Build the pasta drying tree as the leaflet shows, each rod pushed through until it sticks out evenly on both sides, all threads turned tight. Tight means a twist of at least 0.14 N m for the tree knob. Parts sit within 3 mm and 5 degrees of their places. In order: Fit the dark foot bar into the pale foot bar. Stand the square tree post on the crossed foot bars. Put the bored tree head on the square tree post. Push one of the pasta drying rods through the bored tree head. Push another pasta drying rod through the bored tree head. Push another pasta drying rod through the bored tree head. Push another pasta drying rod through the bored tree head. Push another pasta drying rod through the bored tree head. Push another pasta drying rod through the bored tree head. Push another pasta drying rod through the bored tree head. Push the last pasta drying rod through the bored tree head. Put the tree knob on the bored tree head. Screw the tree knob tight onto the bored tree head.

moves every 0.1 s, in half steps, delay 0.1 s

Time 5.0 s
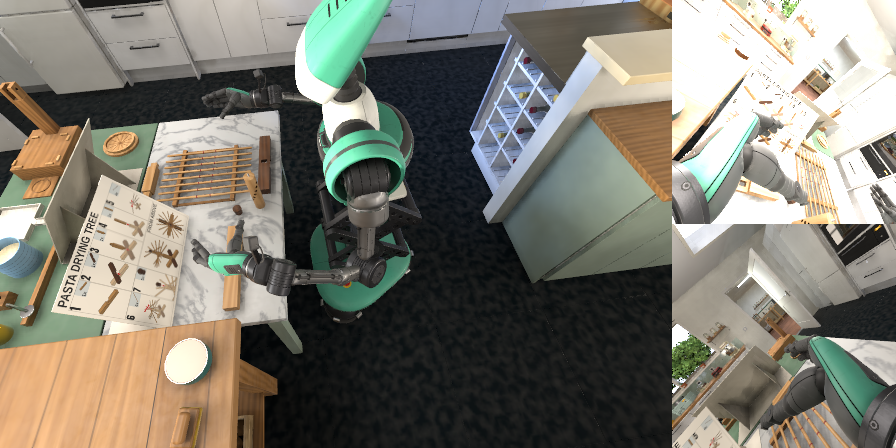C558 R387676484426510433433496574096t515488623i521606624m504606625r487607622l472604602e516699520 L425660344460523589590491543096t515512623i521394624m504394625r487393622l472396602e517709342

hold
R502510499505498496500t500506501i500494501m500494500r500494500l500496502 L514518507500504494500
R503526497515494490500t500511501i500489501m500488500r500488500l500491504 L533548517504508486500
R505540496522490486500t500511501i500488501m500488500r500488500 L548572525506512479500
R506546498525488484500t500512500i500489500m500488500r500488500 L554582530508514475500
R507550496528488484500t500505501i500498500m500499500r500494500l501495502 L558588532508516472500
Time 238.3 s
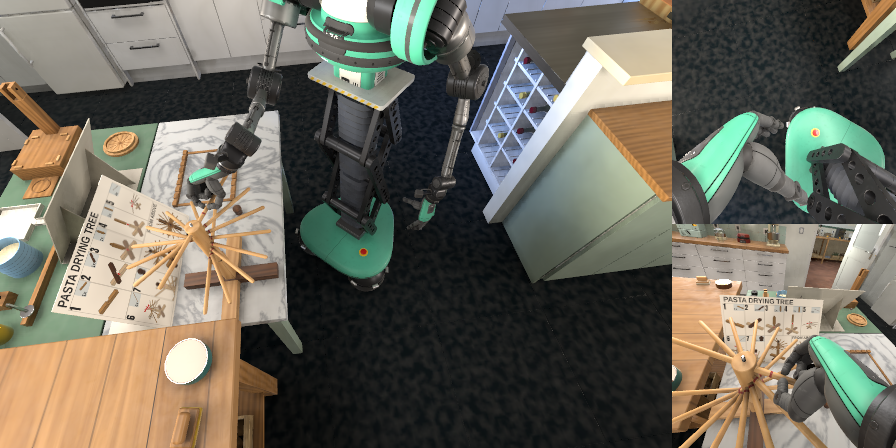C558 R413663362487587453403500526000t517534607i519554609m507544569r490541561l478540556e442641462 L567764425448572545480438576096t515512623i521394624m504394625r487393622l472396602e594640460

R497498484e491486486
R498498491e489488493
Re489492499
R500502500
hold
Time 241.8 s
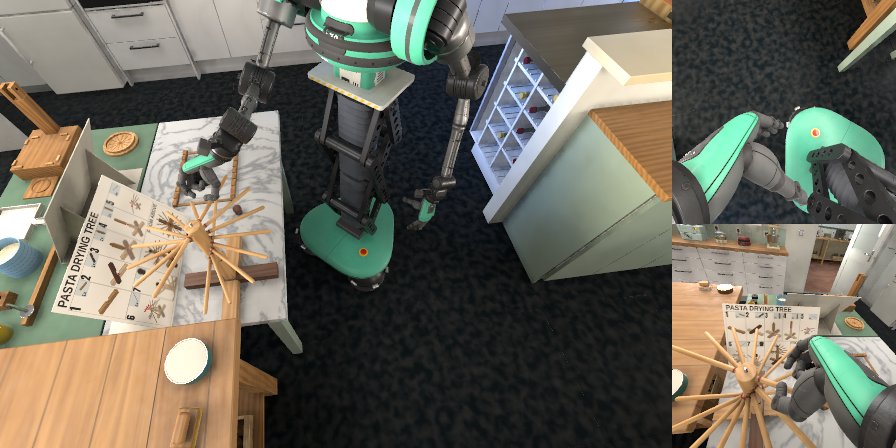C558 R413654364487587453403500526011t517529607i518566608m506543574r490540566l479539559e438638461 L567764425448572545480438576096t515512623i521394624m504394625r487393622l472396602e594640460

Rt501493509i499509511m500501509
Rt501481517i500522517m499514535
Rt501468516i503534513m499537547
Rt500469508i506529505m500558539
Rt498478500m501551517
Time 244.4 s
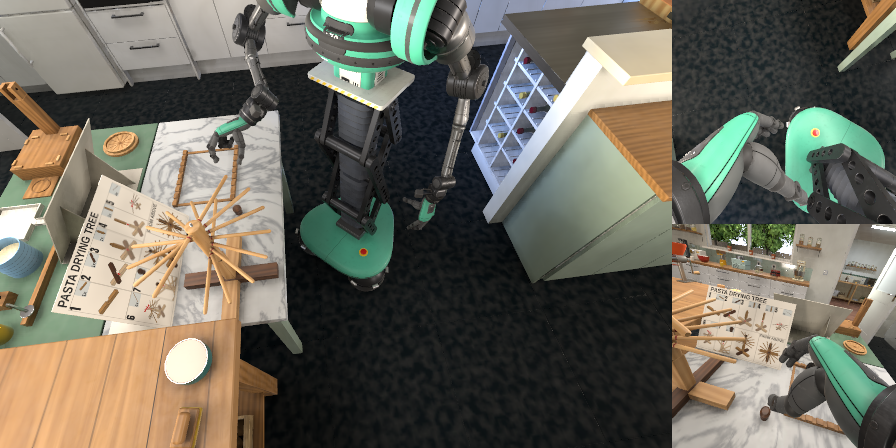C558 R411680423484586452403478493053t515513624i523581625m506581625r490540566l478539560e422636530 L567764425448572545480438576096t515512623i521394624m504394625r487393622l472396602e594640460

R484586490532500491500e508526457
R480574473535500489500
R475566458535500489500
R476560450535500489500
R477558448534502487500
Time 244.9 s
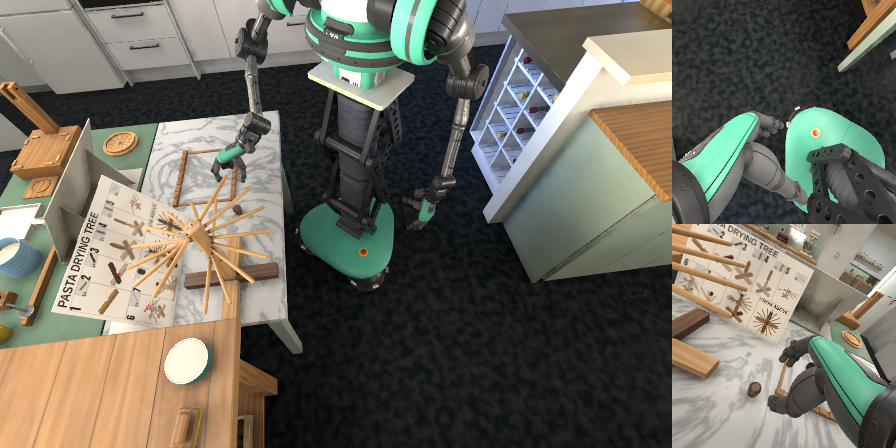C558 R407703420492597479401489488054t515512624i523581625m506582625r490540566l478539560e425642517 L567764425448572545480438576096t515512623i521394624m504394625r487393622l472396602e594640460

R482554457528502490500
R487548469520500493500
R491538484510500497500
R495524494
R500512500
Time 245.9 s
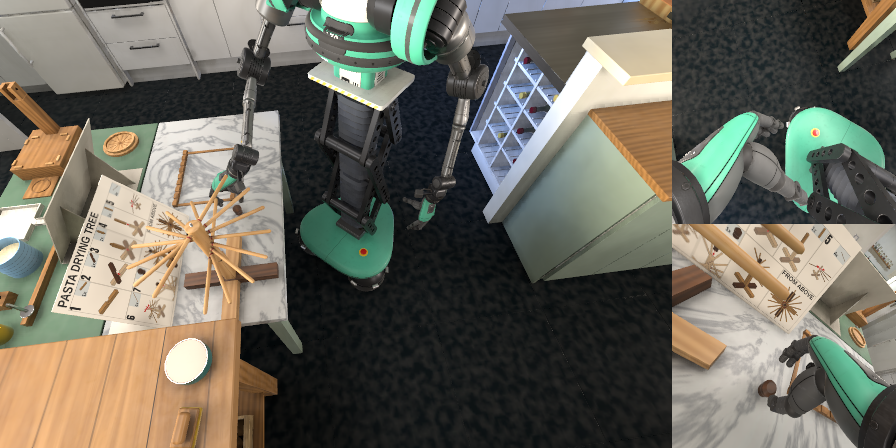C558 R402718411500600500401500488054t515512624i523581625m506582625r490540566l478539560e428647497 L567764425448572545480438576096t515512623i521394624m504394625r487393622l472396602e594640460

R502528512
R501556520
R501566517e510506494
R501554504
R502538499
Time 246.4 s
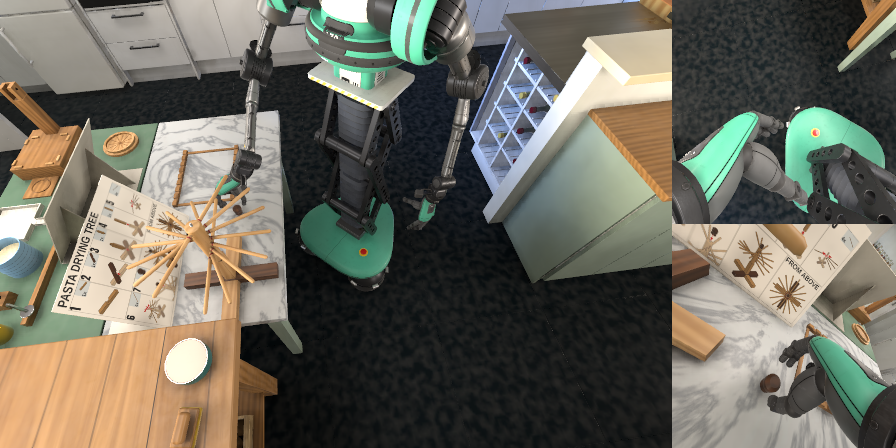C558 R403727414500600500401500488054t515512624i523581625m506582625r490540566l478539560e430648497 L567764425448572545480438576096t515512623i521394624m504394625r487393622l472396602e594640460

R502524499
R500510500
hold
hold
Rt500506500i500494500m500495500
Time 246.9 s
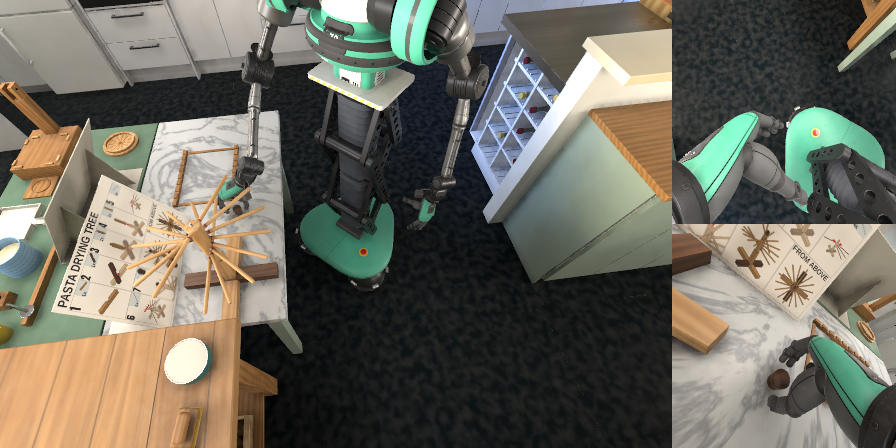C558 R403733414500600500401500488054t515512624i523581625m506582625r490540566l478539560e432648495 L567764425448572545480438576096t515512623i521394624m504394625r487393622l472396602e594640460

Rt500511500i500489500m500489500
Rt500512500i500488500m500488500
Rt500511500i500488500m500488500
Rt500508500i500495500m500495500
Rt500503500i500495500m500495500
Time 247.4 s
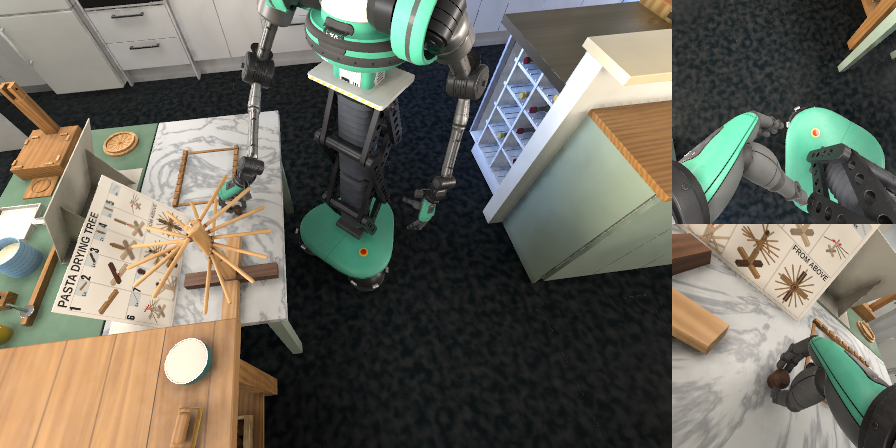C558 R403733414500600500401500488028t515525625i524567626m506568625r490540566l478539560e432648495 L567764425448572545480438576096t515512623i521394624m504394625r487393622l472396602e594640460

Rt500506498i500497499m500497499r500500499l501500499
Rt501514496i499493498m500493497r500500497l501500497
Rt502520494i499491497m500492496
Rr500500497l501500497
Rt502519494m499491496r500500497l501500497
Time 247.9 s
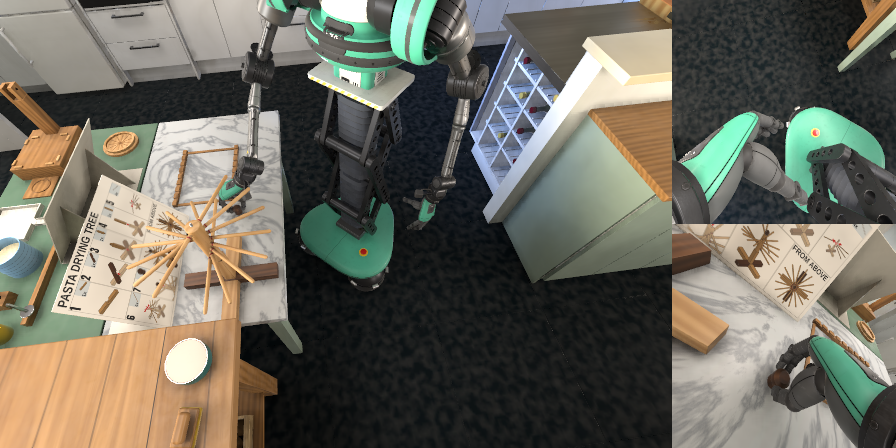C558 R403733414500600500401500488025t515527624i524565625m506567625r490540564l479539557e432648495 L567764425448572545480438576096t515512623i521394624m504394625r487393622l472396602e594640460

Rm499491497
Ri498491497r500500497l500500498
Rr500500497l500500498
hold
R500486500r500501497l500501498
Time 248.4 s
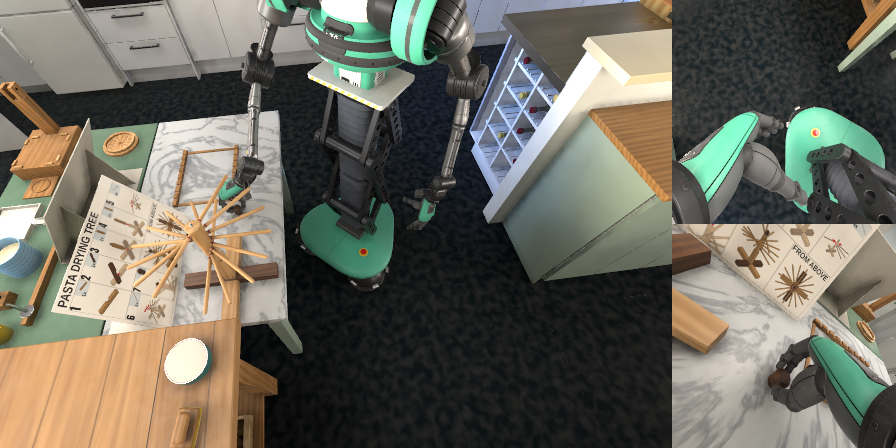C558 R403733414500600500401500488024t515527624i524566625m505567625r490540559l479539554e432648495 L567764425448572545480438576096t515512623i521394624m504394625r487393622l472396602e594640460

R500464500
R498442501500496500500
R494428502501488502500
R491418502502480499500t501518495r500501499l500501499
R488412502502472499500e453468540
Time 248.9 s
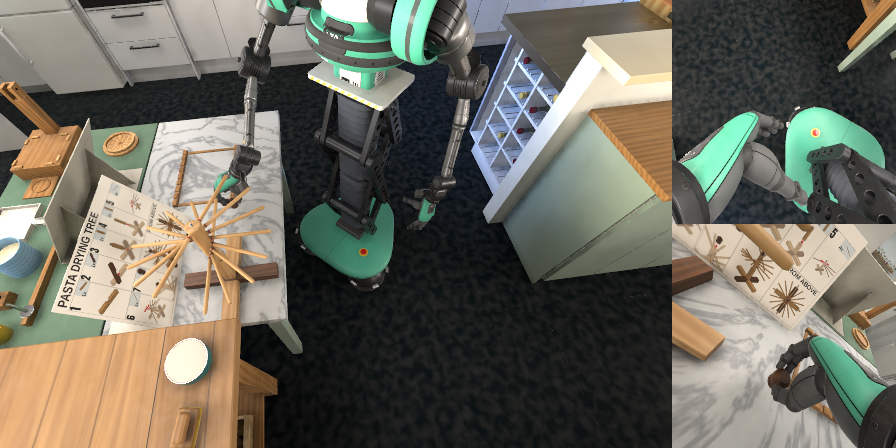C558 R402720414499600500402499483024t515527624i524566625m505567625r490541557l479540552e428647500 L567764425448572545480438576096t515512623i521394624m504394625r487393622l472396602e594640460

R486408502500466500500e448460541
R486408502500464500500r499502499l500501500e448456541
R486408502500462500500
R484408503502462499500
R484408503502462499500
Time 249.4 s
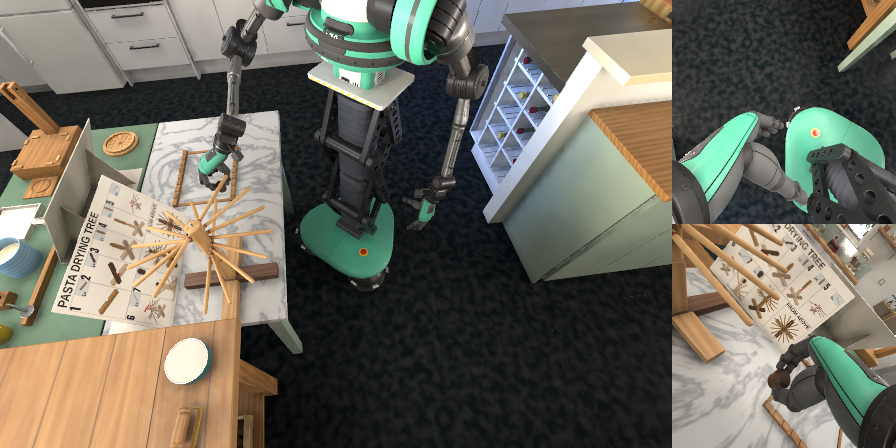C558 R399697415499600500411499454024t515527624i523566625m505567625r490543556l478542551e416637510 L567765425448572545480438576096t515512623i521394624m504394625r487393622l472396602e594640460

R486408502500462500500
R484408500500462500500
R483408501502462499500
R484408503502460499500
R484408503500460500500
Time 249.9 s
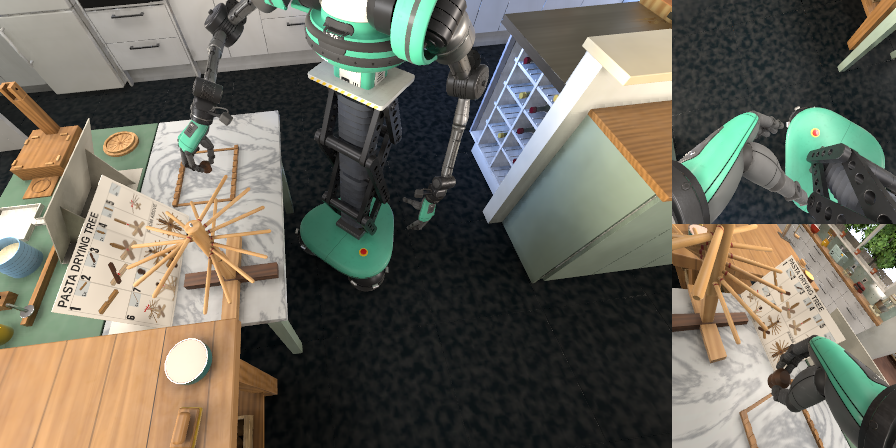C558 R395673415500600500432500427024t515527624i523566625m505567625r490543556l478542551e407624518 L567764425448572545480438576096t515512623i521394624m504394625r487393622l472396602e594640460

R484408503500462500500
R486408502502462499500e478444514
R486408502502462499500
R483408501500462497500
R483412501499464498500
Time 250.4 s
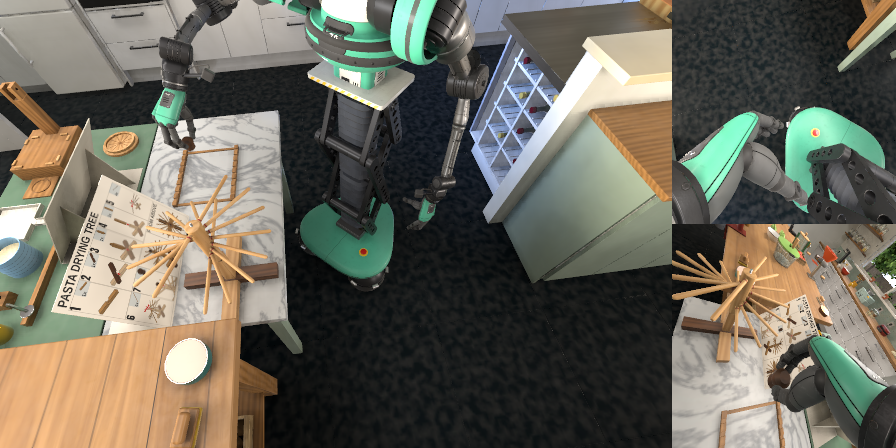C558 R391649416499600500461500408024t515527624i523566625m505567625r490543556l478542551e401610523 L567764425448572545480438576096t515512623i521394624m504394625r487393622l472396602e594640460

R486418502500466500500
R488432502500472500500
R493452501502480499500
R496472501502488499500
hold
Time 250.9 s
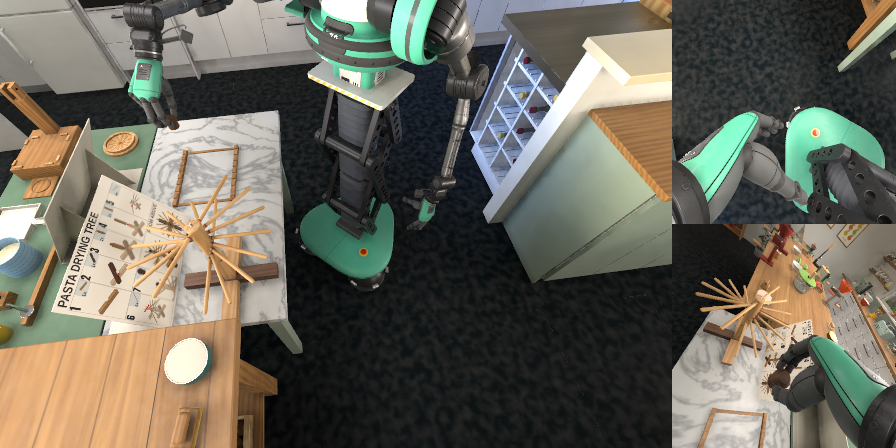C558 R388632416500600500485500401024t515527624i523566625m505567625r490543556l478542551e399604522 L567764425448572545480438576096t515512623i521394624m504394625r487393622l472396602e594640459

hold
hold
B502502503
B510507512
B520515525
B529522537
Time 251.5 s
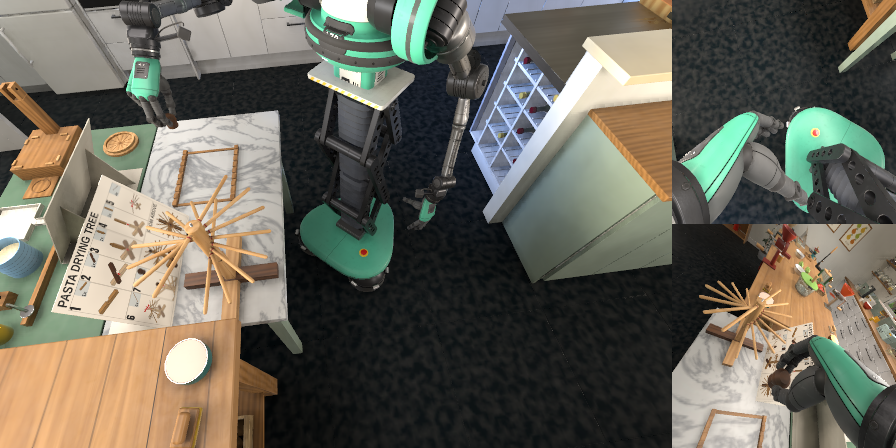C558 R389631414500600500487500401024t515527624i523566625m505567625r490543556l478542551e398604518 L568764425447573544479439576096t515512623i521394624m504394625r487393622l472396602e594640459

B535529546
B539532551
B540533552
B537530549
R501496507 B532526541
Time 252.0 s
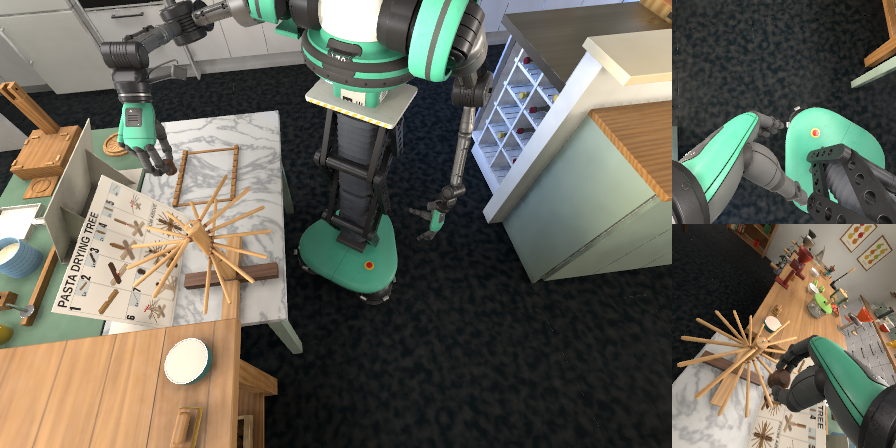C558 R400632370500600500503500400024t515527624i523566625m505567625r490543556l478542551e393604476 L575765410441572536467438572096t515512623i521394624m504394625r487393622l472396602e596640449

B523518531
B514510518
hold
hold
hold
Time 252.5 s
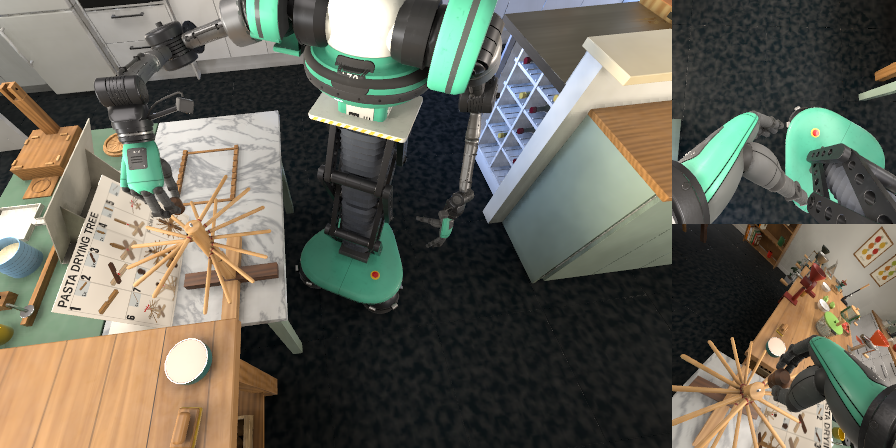C558 R411631346500600501513501401024t515527624i523566625m505567625r490543556l478542551e393604451 L581765403438572530461438568096t515512623i521394624m504394625r487393622l472396602e598640444

hold
hold
Rt500518494m501490496
hold
hold
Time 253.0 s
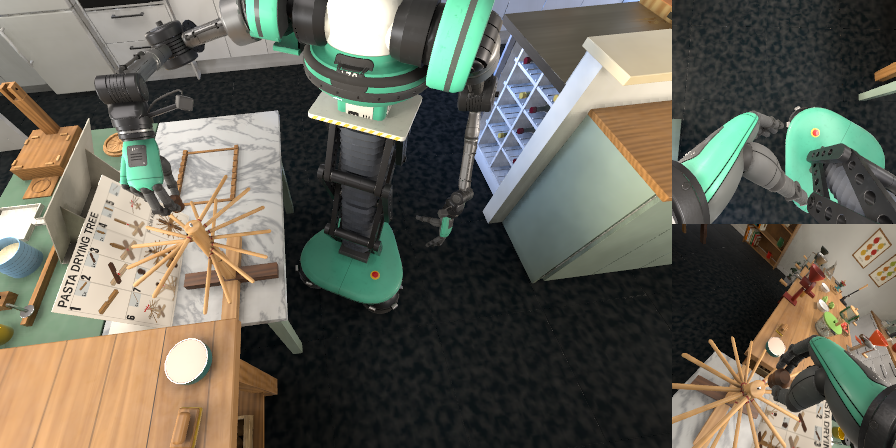C558 R410631347500600500512500401024t515527624i523566625m506567625r490543556l478542551e393604452 L581765404438572530461438568096t515512623i521394624m504394625r487393622l472396602e598640444

hold
R497524505
R496550508
R496558508
R497548505t502518495
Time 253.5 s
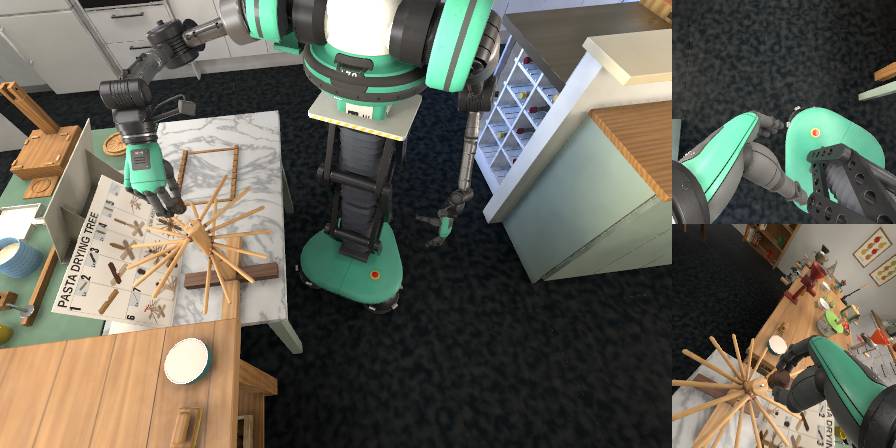C558 R410636349500600500512500401024t514527624i524565625m507567625r490543556l478542551e393604454 L581764404438572530461438568096t515512623i521394624m504394625r487393622l472396602e598640444

R498534504499502498500
R500520503
R500508500
hold
hold
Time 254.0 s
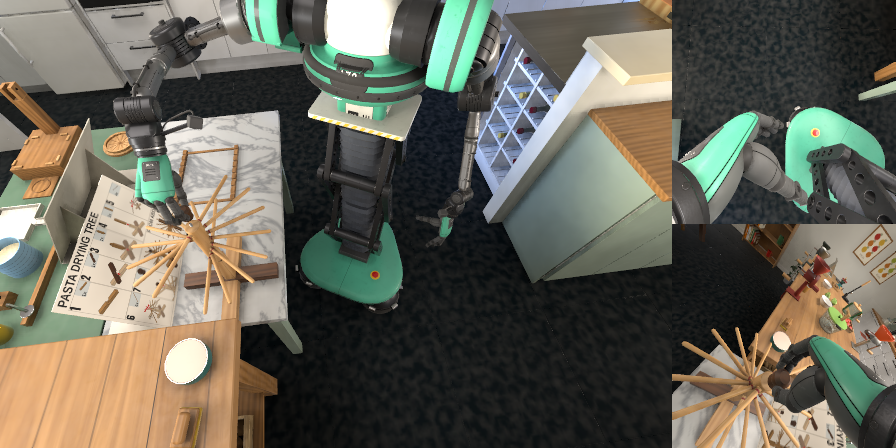C558 R409644350501600500512500401024t514527624i524565625m507567625r490543556l478542551e394605456 L581764404438572530461438568096t515512623i521394624m504394625r487393622l472396602e598640444

R500500500
Rt503518495
hold
hold
Re497490500
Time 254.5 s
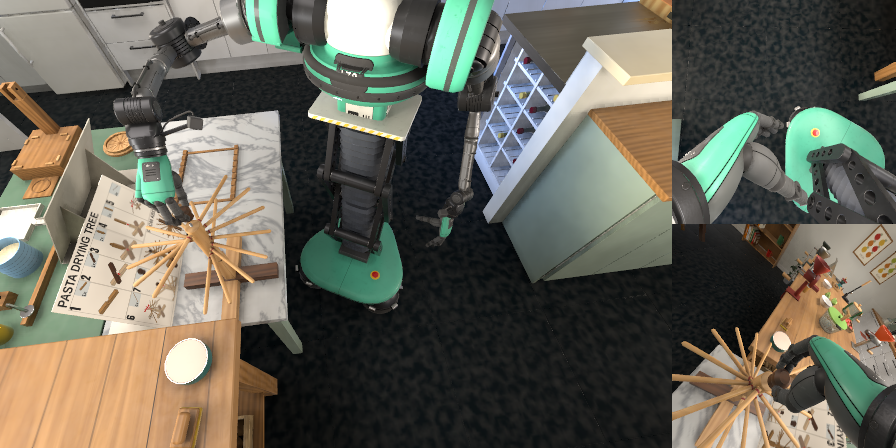C558 R409644350501600500512500401024t515527624i524565625m507567625r490543556l478542551e394605456 L581764404438572530461438568096t515512623i521394624m504394625r487393622l472396602e598640444

R502500499e493474501
Re490462501
Re492462499
Re493464501
Re494466500
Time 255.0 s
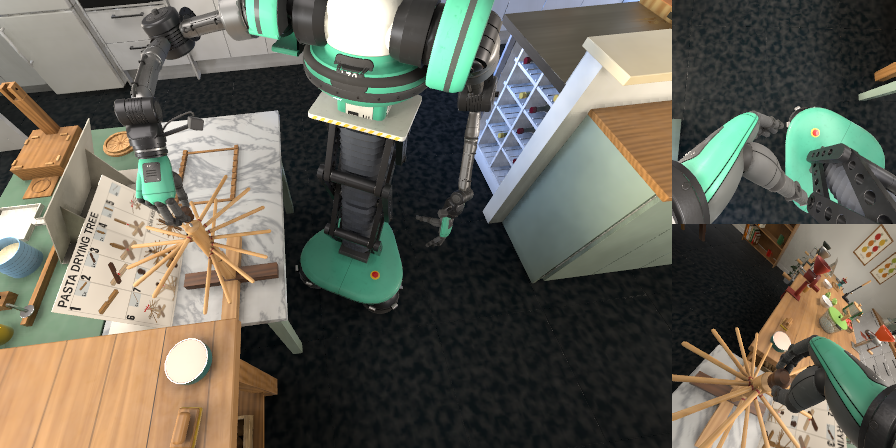C558 R410644349500600500512500401024t515527624i524565625m507567625r490543556l478542551e392599456 L581764404438572530461438568096t515512623i521394624m504394625r487393622l472396602e598640444

Re496472498
Re496470498
hold
Re497476497
R501500502e497474497
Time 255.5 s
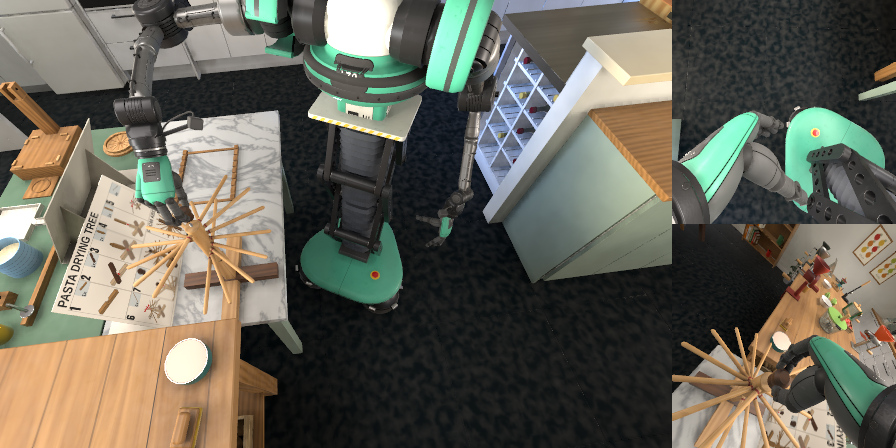C558 R409644349501600500511500401024t515527624i524565625m507567625r490543556l478542551e391592456 L581765404438572530461438568096t515512623i521394624m504394625r487393622l472396602e598640444

Re497472500
Re497476497
Re497478497
R500500500501498502500e499478496 Le500498500
Re500476494 Le502500499
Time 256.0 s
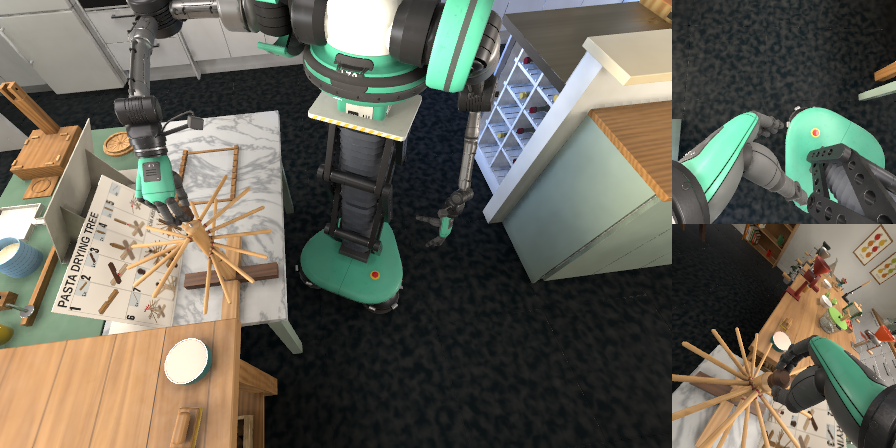C558 R409644350500600500511500401024t515527624i524565625m507567625r490543556l478542551e390585456 L581764404438572530461438568096t515512623i521394624m504394625r487393622l472396602e598640444

R500498500500500500500e502476499
Re502482496
hold
hold
R500500500
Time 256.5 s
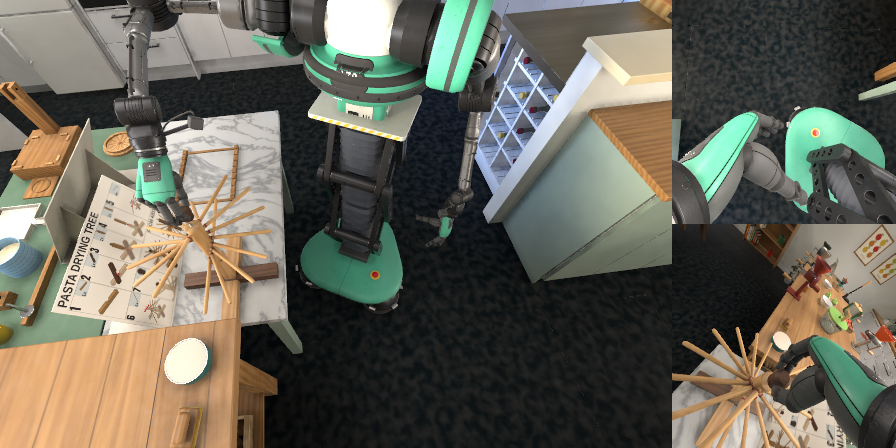C558 R409644350500600500512500401024t515527624i524565625m507567625r490543556l478542551e390580455 L581764404438572530461438568096t515512623i521394624m504394625r487393622l472396602e598640444

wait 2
R499504493
R498510488
R499512490
R499510496
hold
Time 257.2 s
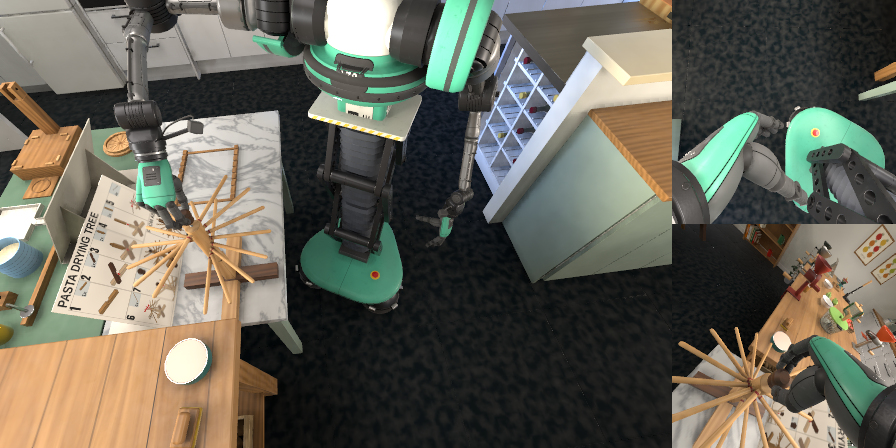C558 R409646348500600500512500401024t515527624i524565625m507567624r490543556l478542551e390581453 L581764404438572530461438568096t515512623i521394624m504394625r487393622l472396602e598640444

hold
R500500500
hold
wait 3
R502502499
R502504499
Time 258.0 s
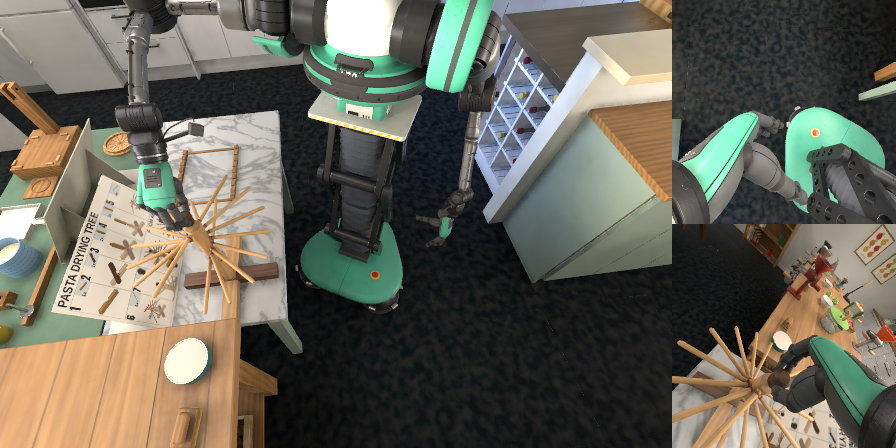C558 R409647348500600500512500401024t515527624i524565625m507567624r490543556l478542551e390581453 L581764404438572530461438568096t515512623i521394624m504394625r487393622l472396602e598640444

R502508499
R500510500
R500508500
R500506500
R500504500
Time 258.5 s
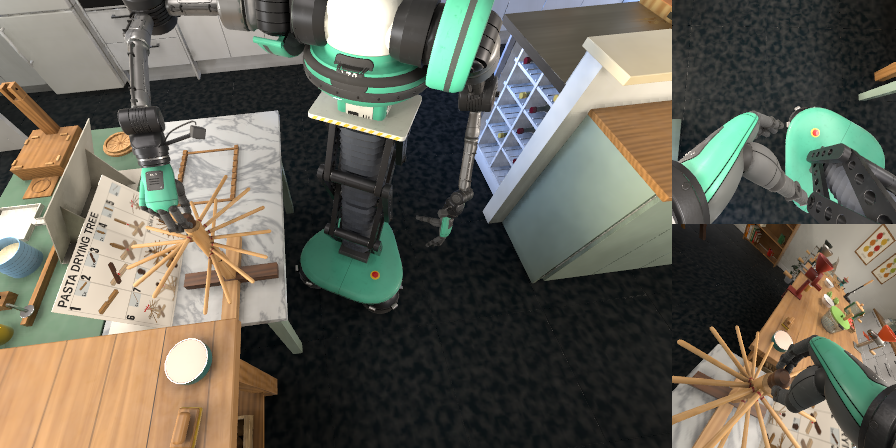C558 R409649348500600500512500401024t515526624i524565625m507567624r490543556l478542551e390581452 L581764404438572530461438568096t515512623i521394624m504394625r487393622l472396602e598640444

hold
hold
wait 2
R499502498
R499506498
hold
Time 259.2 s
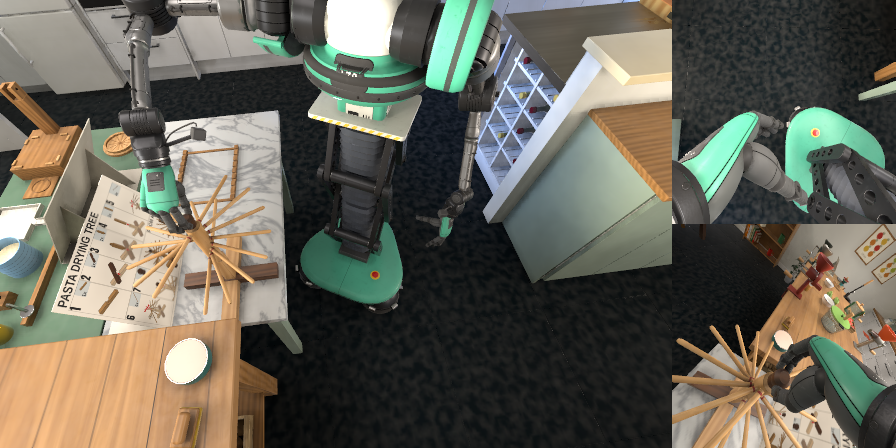C558 R409650348500600500512500401024t515526624i524565625m507567624r490543556l478542551e390581452 L581764404438572530461438568096t515512623i521394624m504394625r487393622l472396602e598640444

hold
hold
R497502500500526500500
R497502500500554500500
R497502500500580500500
R497500500500594500500
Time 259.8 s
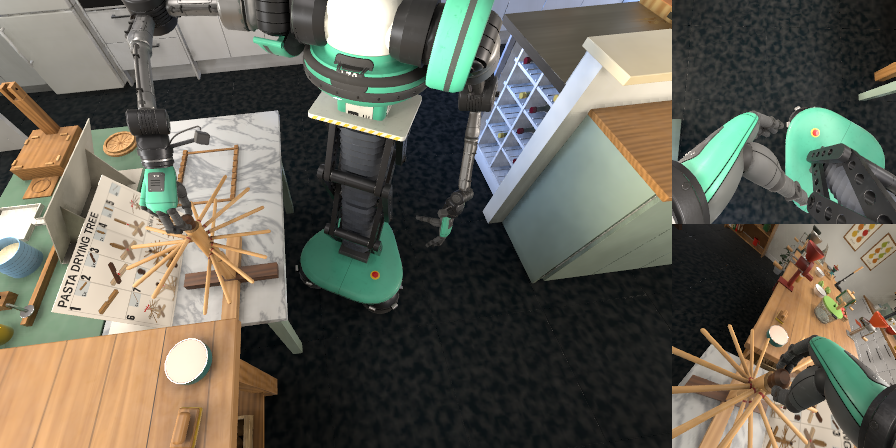C558 R409650348500600500494500400024t515526624i524565625m507567624r490543556l478542551e390581452 L581764404438572530461438568096t515512623i521394624m504394625r487393622l472396602e598640444

R496500498498602501500
R496500498498608501500
R496500498498610501500e516492408
R497500500500612500500
R498500501500610500500
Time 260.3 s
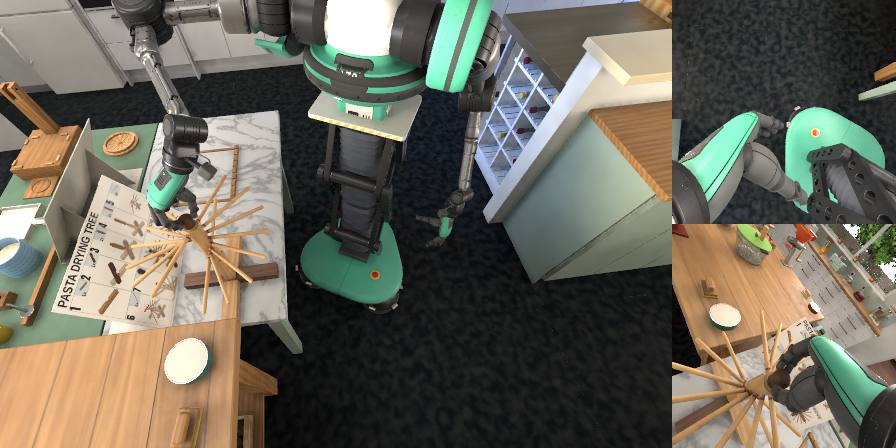C558 R408650348501600500419500441024t515526624i524565625m507567624r490543556l478542551e392581438 L581764404438572530461438568096t515512623i521394624m504394625r487393622l472396602e598640444

R500500503501610502500e535504408
R498500504501594502500
R500500503501574502500
R500500503501546502500
hold
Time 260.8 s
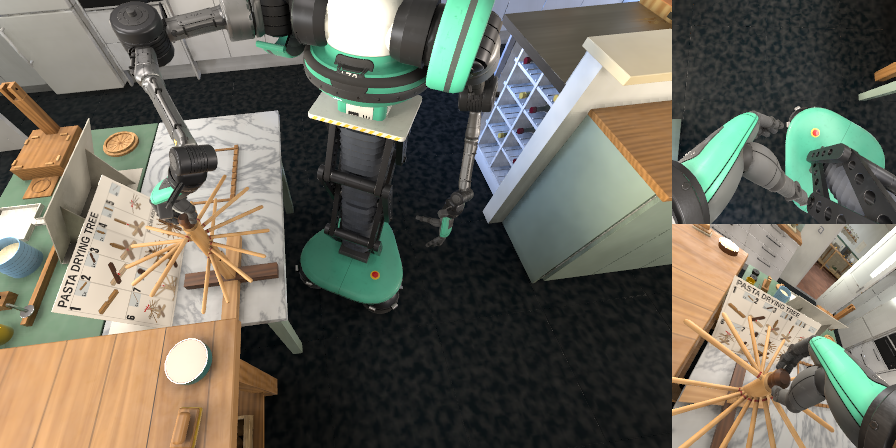C558 R408650348500600499403500523024t515526624i524565625m507567624r490543556l478542551e398582418 L581765404438572530461438568096t515512623i521394624m504394625r487393622l472396602e598640444

hold
R500500500500500500500
R500500500t503516496i499494499m499492497
Rt501507499i500497500m500496499
Rt500499500i500501500m500501500
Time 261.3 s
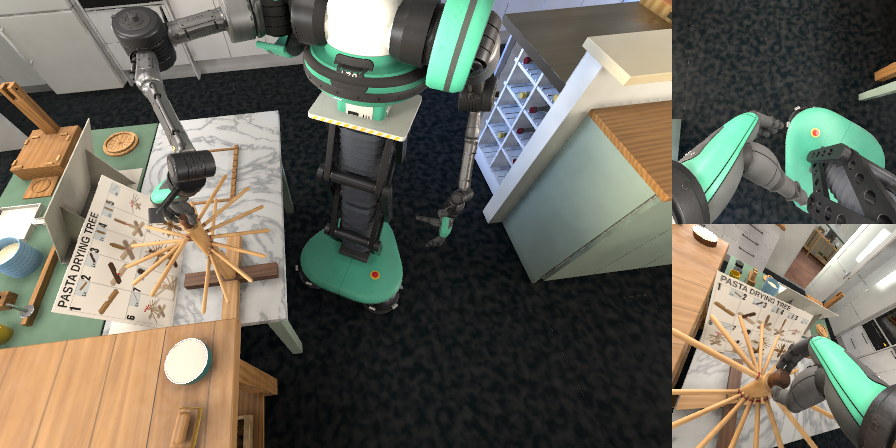C558 R408650348500600500405500531024t515526624i524565625m507567624r490543556l478542551e399583416 L581764404438572530461438568096t515512623i521394624m504394625r487393622l472396602e598640444

hold
Rt500499500i500502500m500502500
Rt500498500i500502500m500502500
Rt500496500i500505500m500505500
Rt500495500i500506500r500499502l500500503
Rr500498506l501498505
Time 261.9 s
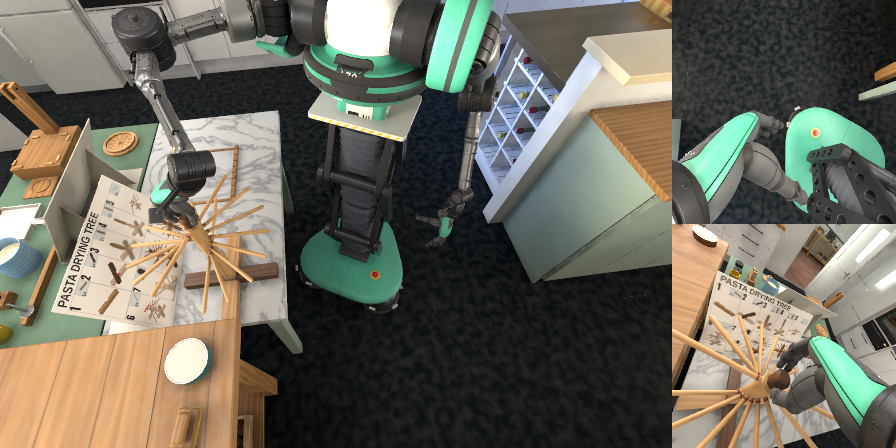C558 R408650348500600500405500531034t515522624i524570625m507572625r490543556l478542551e399583416 L581764404438572530461438568096t515512623i521394624m504394625r487393622l472396602e598640444

Ri500503500m500502500r500499504l501497506
Rr500499506l500499503
Rr500499505l500500502
Rr500498503l500500502
Rr500500502l501499503
